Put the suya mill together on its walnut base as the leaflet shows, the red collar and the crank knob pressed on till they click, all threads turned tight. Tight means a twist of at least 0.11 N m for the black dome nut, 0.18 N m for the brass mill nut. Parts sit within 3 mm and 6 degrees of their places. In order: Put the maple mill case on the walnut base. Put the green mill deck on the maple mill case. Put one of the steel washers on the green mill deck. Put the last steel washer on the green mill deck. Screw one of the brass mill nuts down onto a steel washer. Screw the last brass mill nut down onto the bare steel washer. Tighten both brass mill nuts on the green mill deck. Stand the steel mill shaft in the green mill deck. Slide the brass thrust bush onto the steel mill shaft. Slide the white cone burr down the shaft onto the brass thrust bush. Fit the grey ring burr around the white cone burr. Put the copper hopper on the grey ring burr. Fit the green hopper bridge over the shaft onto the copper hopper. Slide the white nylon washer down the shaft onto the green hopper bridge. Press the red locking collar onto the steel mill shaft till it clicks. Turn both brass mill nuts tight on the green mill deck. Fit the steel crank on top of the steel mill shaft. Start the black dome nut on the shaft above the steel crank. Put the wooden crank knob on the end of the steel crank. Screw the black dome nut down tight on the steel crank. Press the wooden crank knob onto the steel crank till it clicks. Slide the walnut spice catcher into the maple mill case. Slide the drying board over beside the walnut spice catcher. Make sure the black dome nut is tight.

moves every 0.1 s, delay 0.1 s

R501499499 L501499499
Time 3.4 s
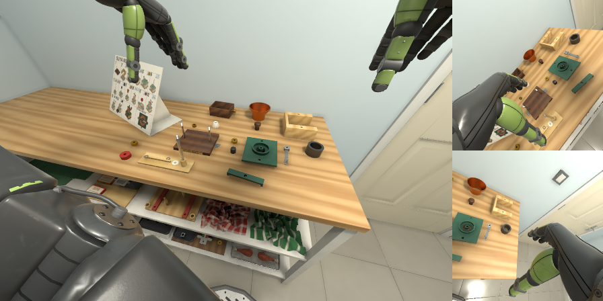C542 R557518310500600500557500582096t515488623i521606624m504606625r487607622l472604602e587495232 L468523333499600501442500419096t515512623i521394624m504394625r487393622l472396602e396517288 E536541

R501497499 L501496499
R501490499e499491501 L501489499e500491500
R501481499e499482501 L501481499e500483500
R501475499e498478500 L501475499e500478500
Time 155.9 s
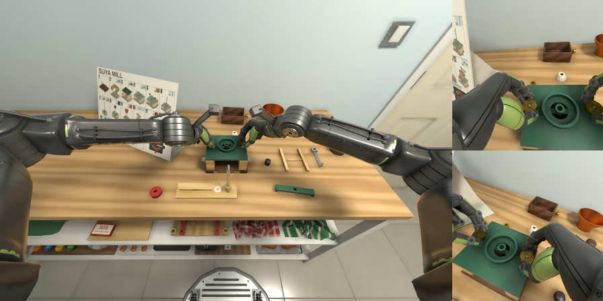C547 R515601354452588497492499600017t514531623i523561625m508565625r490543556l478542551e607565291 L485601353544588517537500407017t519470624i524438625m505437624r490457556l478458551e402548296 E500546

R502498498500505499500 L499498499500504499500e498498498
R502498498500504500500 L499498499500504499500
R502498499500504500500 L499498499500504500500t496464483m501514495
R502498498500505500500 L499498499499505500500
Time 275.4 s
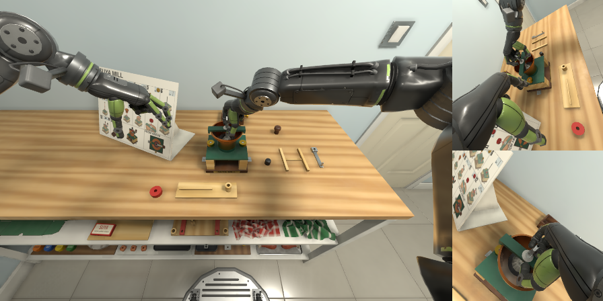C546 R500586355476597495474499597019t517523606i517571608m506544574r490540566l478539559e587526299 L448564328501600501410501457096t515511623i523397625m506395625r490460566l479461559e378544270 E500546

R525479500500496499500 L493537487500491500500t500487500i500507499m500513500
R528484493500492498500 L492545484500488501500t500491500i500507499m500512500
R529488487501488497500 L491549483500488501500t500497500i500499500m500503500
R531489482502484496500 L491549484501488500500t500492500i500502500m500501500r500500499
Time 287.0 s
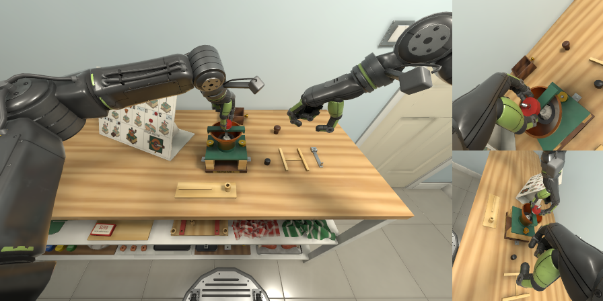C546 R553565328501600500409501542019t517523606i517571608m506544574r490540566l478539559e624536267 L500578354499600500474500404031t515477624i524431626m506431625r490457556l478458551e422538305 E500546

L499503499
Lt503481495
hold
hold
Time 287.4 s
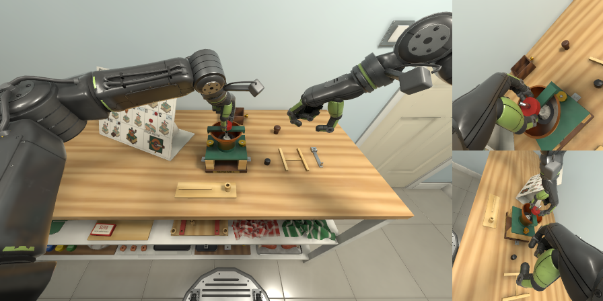C546 R553565329501600500409501542019t517523606i517571608m506544574r490540566l478539559e624536267 L500580354499600500474500404031t515477624i524431626m506431625r490457556l478458551e422539305 E500546

Lt502476493i498512497m499511496
Lt503470490i498515496m499514495
hold
L498502499t503469489i498517495m500516494
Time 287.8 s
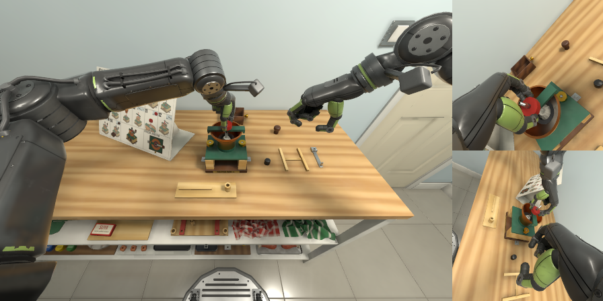C546 R553565329501600500409501542019t517523606i517571608m506544574r490540566l478539559e624536267 L500580354499600500474500404030t516476624i524431625m505431625r490457556l478458551e422539305 E500546

L498504499
L498505499
L498506499
L498508499
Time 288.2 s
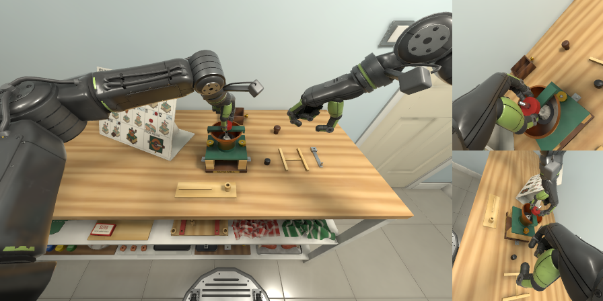C546 R553565329501600500409501542019t517523606i517571608m506544574r490540566l478539559e624536268 L500580355499600501474501404030t516476624i524431625m506431625r490457556l478458551e422539306 E500546

L498509499
L498510499
L498512499
L498513499
L498514498
L498515498
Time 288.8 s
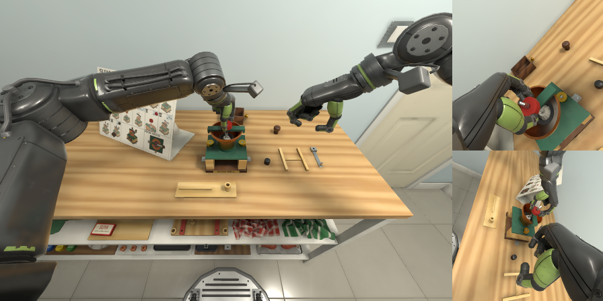C546 R553565329501600500409501542019t517523606i517571608m506544574r490540566l478539559e624536268 L501580355500600501474501404029t516476624i524432625m506431624r490457556l478458551e422539306 E500546

L498517499
L499500500500500500500
L498499499499500500500
hold
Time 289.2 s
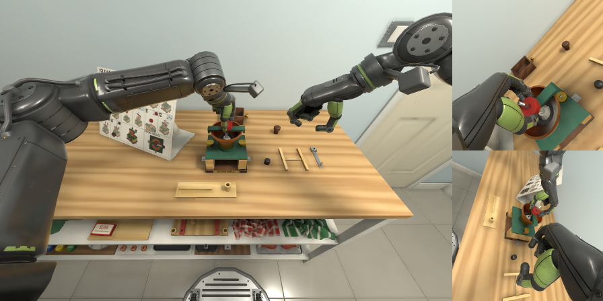C546 R553565329501600500409501542019t517523606i517571608m506544574r490540566l478539559e624536268 L501580355500600501474501404030t516476624i524432625m506431624r490457556l478458551e422539306 E500546

L498500498
hold
hold
L498499498500500501500
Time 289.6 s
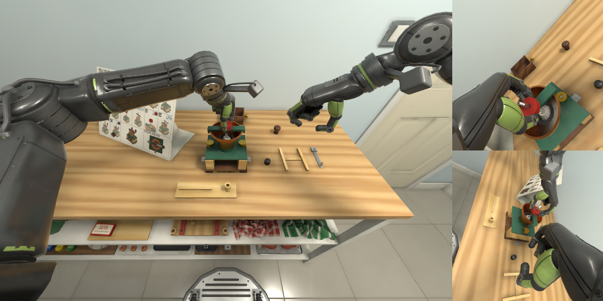C546 R553565329501600500409501542019t517523606i517571608m506544574r490540566l478539559e624536267 L500580355500600501474501404030t516476624i524432625m506431624r490457556l478458551e421539305 E500546

L498498499t502472491i498515496m500513496
L499497499t501474492i498514496m500512496
L499496498t501476493i498513496
L499496498t501477494i498512497m500511496
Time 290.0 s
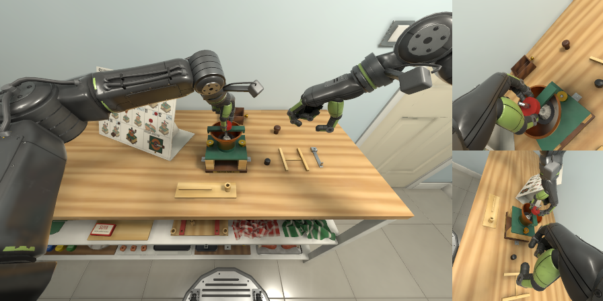C546 R553565329501600500409501542019t517523606i517571608m506544574r490540566l478539559e624536267 L500580354499600501474500404030t516476624i524432625m506431625r490457556l478458551e421539305 E500546

Lt501478494
hold
Lt501478494i499511497m500510497
Lt501479494
hold
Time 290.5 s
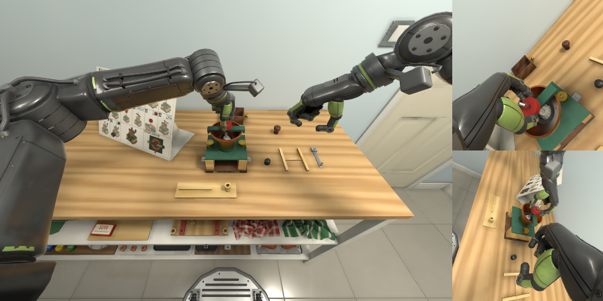C546 R553565328501600500409501542019t517523606i517571608m506544574r490540566l478539559e624536267 L500579354499600501474500404030t516477624i524432625m506431625r490457556l478458551e421539305 E500546

Lt501479495
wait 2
L499500499
L499502499
hold
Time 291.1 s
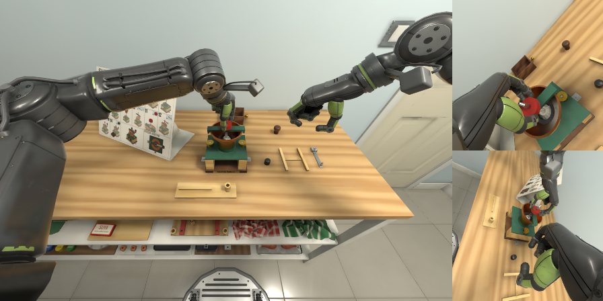C546 R553565328501600500409501542019t517523606i517571608m506544574r490540566l478539559e624536267 L500579354499600501474500404030t516477624i525432625m506431625r490457556l478458551e422539305 E500546

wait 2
Lt501489498i499505499m500505499
Lt499500500i500501500m500501500
Lt500502500i500498500m500498500
Lt500504500i500496500m500496500
Lt500508500i500489500m500490500r500501502l500501501
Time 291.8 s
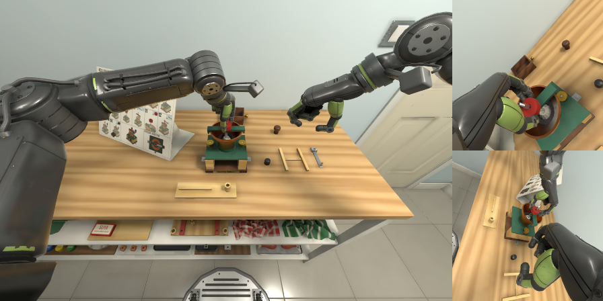C546 R553565329501600500409501542019t517523606i517571608m506544574r490540566l478539559e624536267 L500580354499600501474500404034t515479625i525431626m506430625r490457556l478458551e421539305 E500546

Li499490500r500503503l500500503
Lt500504500i499494500m500495500r500502506l500501504
Lr500501504l501503504
Ll501502505
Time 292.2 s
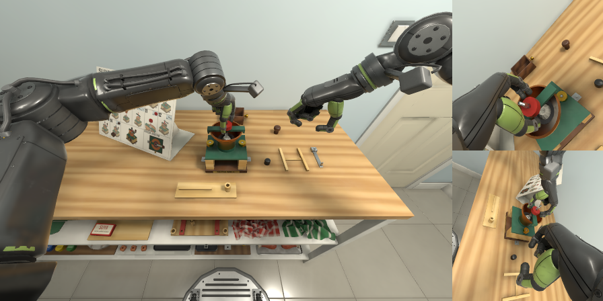C546 R553565329501600500409501542019t517523606i517571608m506544574r490540566l478539559e624536267 L500580354499600501474500404051t515486625i524420626m506421625r490460559l478459554e422539305 E500546

Lr500500502
Lr500500502
Lr500500502l500500502
Lr500500502
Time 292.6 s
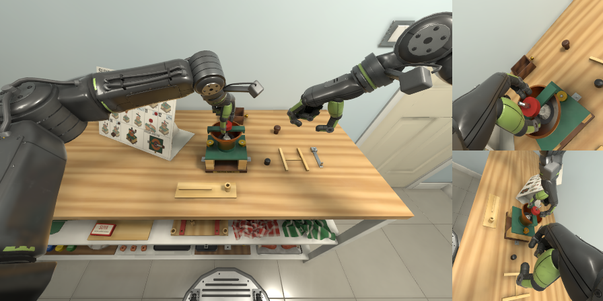C546 R553565328501600500409501542019t517523606i517571608m506544574r490540566l478539559e624536267 L500580354499600501474500404051t515486625i524420626m506421625r490460564l478461559e421539305 E500546

Lr500500502
Lr500500502l501500500
Rt500499501i500501502m500500501
Rt501494509i500508510m499501512
Rt501482516i501521516m498514534
Rt501472515i505529513m499537546
Rt498473507i506521505m501557535
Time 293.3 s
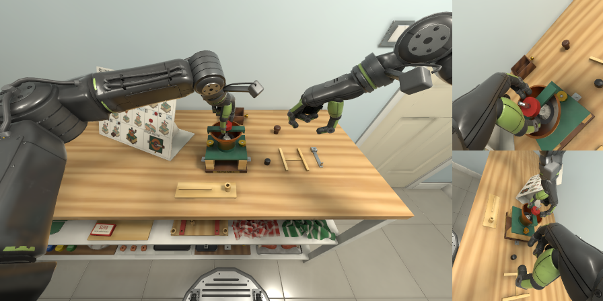C546 R553565329501600500409501542033t518516616i516582620m505545591r490540566l478539559e624536267 L500580354499600501474500404051t515486625i524420626m506421625r490460566l479461560e421539305 E500546

Ri506509500m502548515
Rt498493499i503504499m502527502
Rt499497499
hold
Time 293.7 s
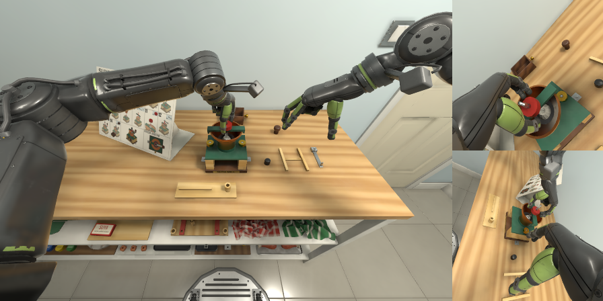C546 R553565328501600500409501542096t516489623i523603625m506604626r490540566l478539559e624536267 L500580354499600501474500404051t515486625i524420626m506421625r490460566l479461560e421539305 E500546

R495500502499503501500t499513501i500488500m500488499 L496492498
R490501508497507502500t499511502i500488501 L492480498
R485503512494511503500t500514501i500488500m500489500 L489477498499496498500t500495500i500505500m500505500
R481504516493514504500t500511500i500489500m500488500 L489487498498490494500
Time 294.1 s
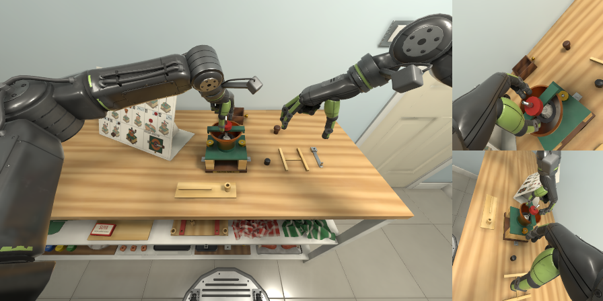C546 R551566330499600497411500547083t515498625i523594626m507596625r490540566l478539559e623536269 L499576354499600501474500404051t515486625i524420626m506421625r490460566l479461560e420538305 E500546

R479504517493516505500i500489500m500488500 L491496498499487492500t500498500i500501500m500501500
R479504518493516505500t500510500i500489500m500488500 L491499498499486492500t500491498i500504499m500503499r500500499l500500499
R480504517494516506500t500510500i500490500m500489500 L491499497499486492500t500496499r500499500e490500496
R481504517495516506500t500509500i500495500m500495500 L488498497500485491500t500490498i499507499m500506499r500499498l500500498
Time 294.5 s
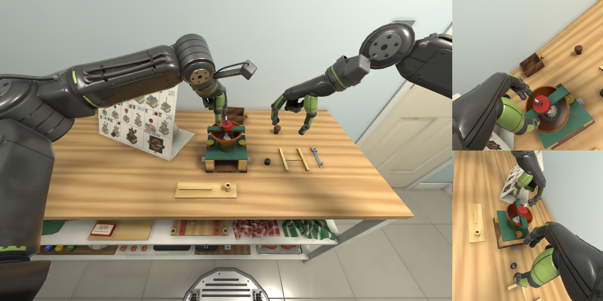C546 R542568338490599487424501565057t515509625i523581626m507582625r490540566l478539559e618534276 L496573353509600499491500400041t515481624i524425625m506425625r490460566l479461560e417538303 E500546

R481504516495516507500t500502500i500497500m500496500e489495512 L487498497501485491500t500503501i500499501m501499501r500500501l500500501
R480504516495516507500t500503500 L486499497501486491500i500497501l500500501
R480504516496516507500t500502499i500497499m500498499r500500499 L486500496501486492500m500497501
R481505516496516508500i500499500m500499500r500501500 L487500496501485492500
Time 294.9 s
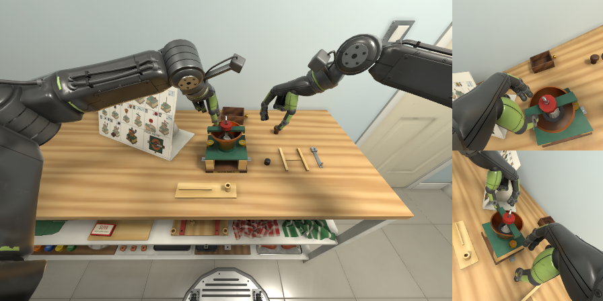C546 R533570345477596483442501582043t515517625i523575626m507575625r490540566l478539559e613532281 L491573353523597503513500401037t515478624i523427626m507427625r490460566l478461559e411539301 E500546

R484504514496516508500t500501500r500500501 L488500496502485491500
R487504510497516508500r500500501 L489501497503486492500
R488510509498513507500 L490502496503486492500
R486520510499509505500e491502510 L492503496503486492500
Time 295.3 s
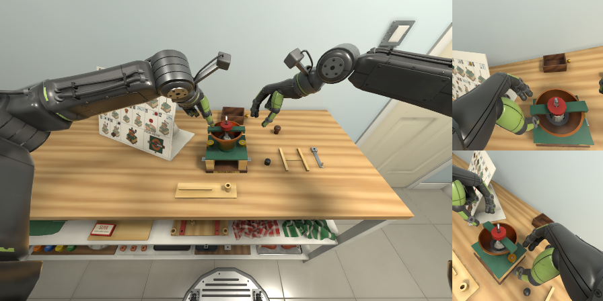C546 R526572352461591484464501593040t515519624i523574626m507574625r490540566l478539559e610531284 L486573352533593513535500406039t515480625i524426626m506426625r490460566l478461560e407541299 E500546

R487531510499506503500e490506512 L490510497503487494500
R492539505e494512510 L488521497503491496500
R495540500e496514508 L490530497502495498500
R493534497e496511507 L496535498
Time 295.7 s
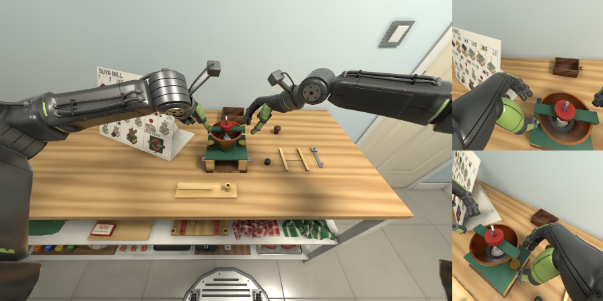C546 R521585356455588486473501596040t515519625i523574626m507574625r490540566l478539559e607534289 L482579351539589524552500414039t515480625i524426626m506426625r490460566l478461560e403545297 E500546

R492527496e495509507 L502535500
R492520496e494506507 L506530502
R494513497e495504505 L507524503
Re497502503 L507518503
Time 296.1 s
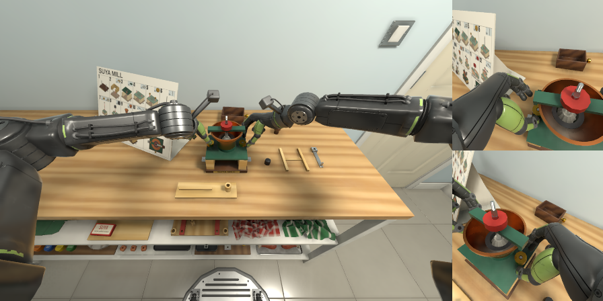C546 R518598355455588486473501596040t515519625i523574626m507574625r490540566l478539559e605538292 L482594352539589525553500415039t515480625i524426626m506426625r490460566l478461560e403553298 E500546

L504512502
hold
hold
hold
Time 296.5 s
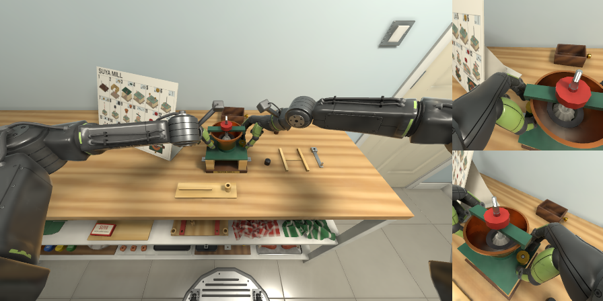C546 R517600355455588487473501596040t515519625i523574626m507574625r490540566l478539559e604539292 L484599353539589525553500415039t515480625i524426626m506426625r490460566l478461560e405556299 E500546

L500499499
hold
L502499499
hold
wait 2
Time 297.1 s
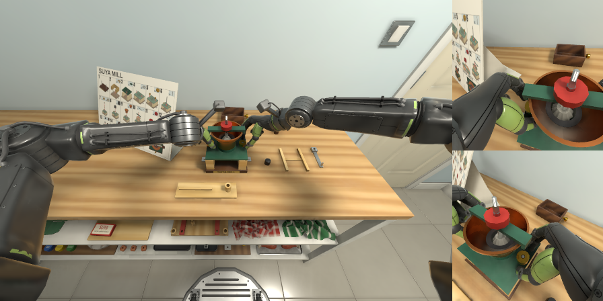C546 R517600355455588487473501596040t515519625i523574626m507574625r490540566l478539559e604539292 L485599353539589525553500415039t515480625i524426626m506426625r490460566l478461560e406556299 E500546

R497503498t500504500i500498500m500498500r500500499 L501502500500500499500t500499500i500502500m500502500
R495506497t501512498i500494499m500495499r500500498l501501498 L502505500499501499500t500494500i500506500m500505500
Rt500505500i500494500m500495500r500500499l501500500 L502504500m500505500
Rt500503500i500495500m500496500r500500501 L500501500500500500500t500495500i500506500m500505500
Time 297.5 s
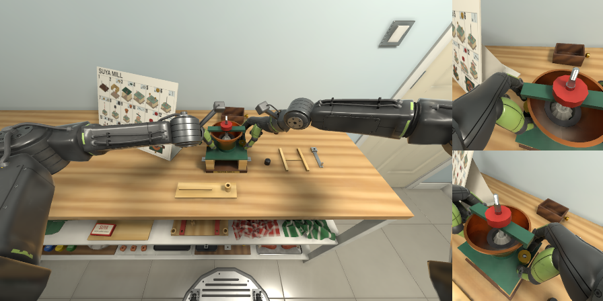C546 R516601354455588487473501596033t515524624i523572625m507572625r490540566l479539559e604539293 L485601353540589524552499415035t515478625i524428626m506428626r490460566l478461560e406557300 E500546

Rt499501501i500496501m500496501r500500501l500500501 Lt500495500i500506500m500505500
R500500499t500503500i500495500m500496500 Li500506500m500506500
Rt500504500i500494500m500495500 Lt499495500i500506500m500506500
Rt500501500i500497500m500499500 L501500498t499500500i500502500m500506500
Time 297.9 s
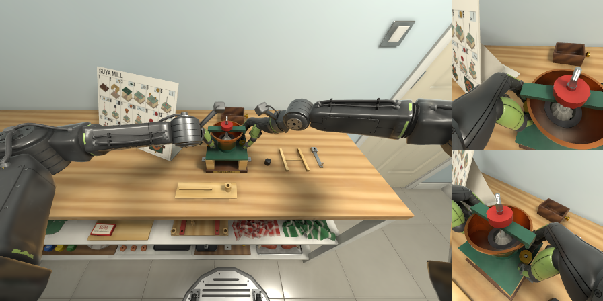C546 R516601355455588487473501596024t515527625i524565626m507567625r490540566l479539559e604539293 L485601354540589524553499415024t516473625i524436626m506432626r490460566l478461560e406557300 E500546

R500500498t501516495i499492497m499493497r500500498l500500499 Li500501499m500507499
Rt503531488i498485494m499487494r500500497l500500497 Lm500507499
Rt505538482i497480492m499482492r500500497l501500497 Lm500507499
Rt504530488i497484494m499487495r500500497 Lt500497499m500502499
Rt504525490i497486495m499489496r500500497l501501498 Lt501483495i499508498m500509496r500500498l501500499
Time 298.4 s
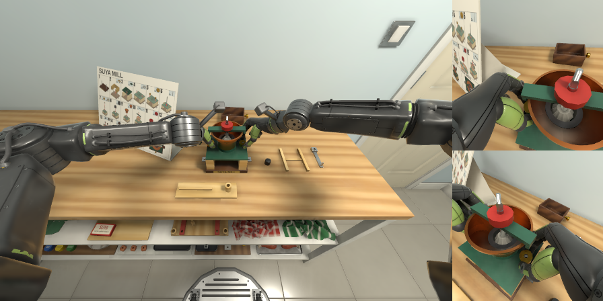C546 R516601354455588487473501596019t515530624i524563625m506565624r490540563l479539557e604539293 L485601354540589524553500415023t515474625i524436625m506435626r490460566l478461560e406557300 E500546

Rt504527489i497485494m500488495r500500497l501501498 Lt503469489i498515495m499515493r500500497l501500497
Rt505531487i497483494m500486495r500500497l500500498 Lt504461482i497520492m499521490r500500497
R500499499500501500500t505534485i497481493m500484494r500500497l500500498 L501500498500501500500t504463483r500500497l501500497
R500499499500505500500t504527489i498484494m499488495l500500498 L500500499500505500500r500500497
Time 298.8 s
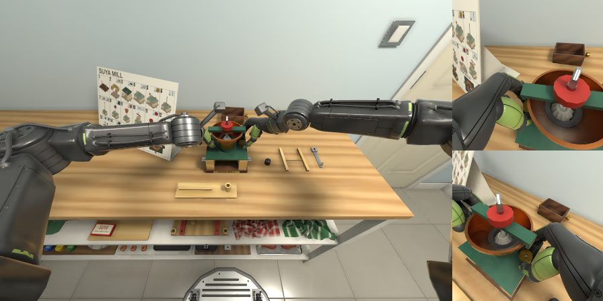C546 R516601354455588487473501596019t515530624i523564625m506565624r490540560l479540554e604539293 L485601354540589524553499415018t516470624i525438625m507436625r490460564l479461557e406557300 E500546

R500500498500510500500t504529488m499487495r500501498l500501498 L501499500500510500500r500500497l500500498
R500500498500512500500t505533486i498482493m499485494e498498501 L501499500500512499500r500500497l500500498e490497494
R500500498500512500500t507536483i497480492m499483492l500501499 L501499500500512499500
R501500498500512500500r499501499l500501499e497499502 L501499500500513500500r500499497l500499498
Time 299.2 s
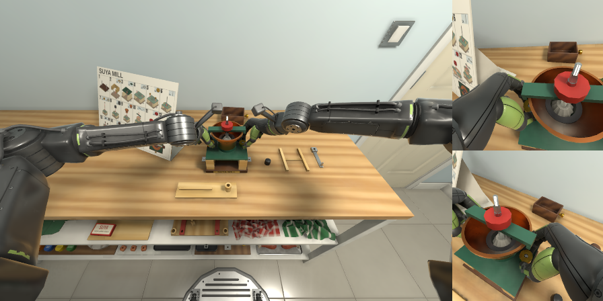C546 R516601354454589492485501599019t513530624i524563625m506565625r490541557l479541552e604538293 L485601354542589519543499410018t517470624i525438625m509436625r490460560l479461554e403557298 E500546

R501500498500512500500 L501499500500513500500
R500500498500513500500m500483493r500501499 L501499500500513500500
R500500499500513501500 L501499499500513500500t501462482m496518492r500499499l500499499
R500500499500512501500t511534484i495480492r500502499 L502499499500512500500
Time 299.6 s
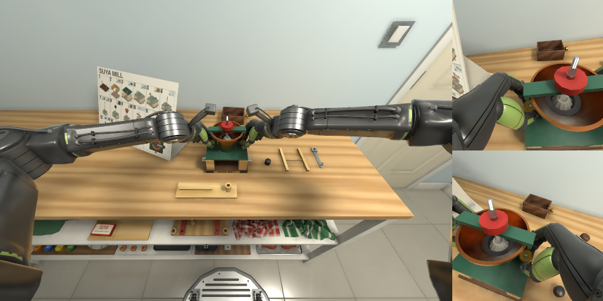C546 R516601354454589501503501600018t511531623i526563625m505565624r490542556l478541551e603538293 L485601354545589511525499403018t519470624i525439625m509437625r490459558l479460552e399556295 E500546

R500500499500512500500 L501499499500512499500
R500500499500509500500 L500500499500509499500t500463482m501517493r499499499l500499499
R501500499500506500500 L500500499500506500500
R501500499500505500500 L500500499499505500500
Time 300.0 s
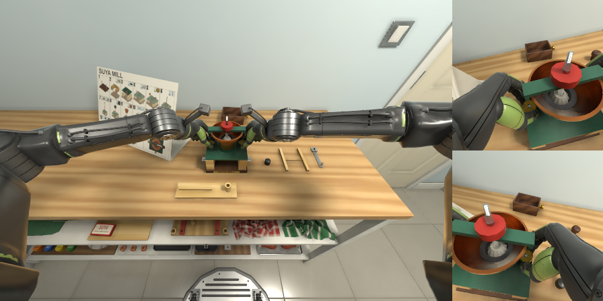C546 R515601354454588508518501598018t512531623i524563625m506565625r490543556l478542551e601539295 L486601354547588504509500400017t519470624i525439625m504438624r490458557l478459551e397556293 E500546

R502500498500505500500 L500499499499504500500
R502500498500504500500e496497502 L501499498500504500500t497462482m499516494r500499499
R502500498499505500500 L501499499500505500500
R502500498499508500500 L500500499500508500500
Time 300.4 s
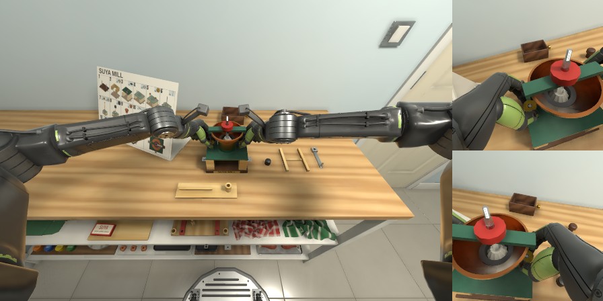C546 R515601354454588512525500597016t517532623i524561625m506565624r490543556l478542551e600539296 L486601354546589501503500400017t519470624i525439625m506438624r490458556l478458551e396556292 E500546

R502500498499510500500 L500500499499510500500
R502500497499509500500 L500500499499509500500
R502500498500507500500 L500500499500506500500e500497500
R503500498500505500500t504533485i497483493m499482492 L500500499500505500500t496462482
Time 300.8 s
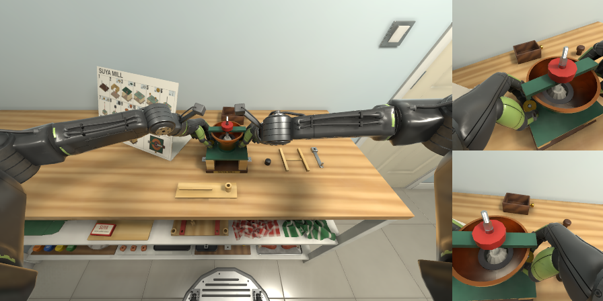C546 R515601354456588516536500593016t517532623i524561625m506566625r490543556l478542551e597539297 L486601354546589495491499400017t519470624i525439625m505438624r490457556l478458551e396556292 E500546

R503500498499505500500 L500500498499505500500
R503500498499505500500 L500500498499505500500
R503500497499505500500 L500500499499504500500
R501499499500499500500 L501499499500499500500t495462482
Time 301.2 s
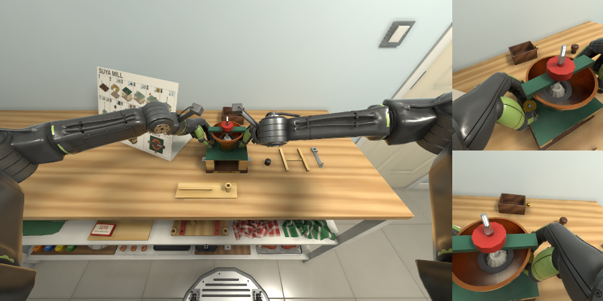C546 R515601354457588520542500591016t516532623i524560625m505566625r490543556l478542551e596539298 L486601354546589493485500401017t519470624i525438625m505439624r490457556l478458551e395555292 E500546

R501499499
hold
hold
Lt495462481m501515494
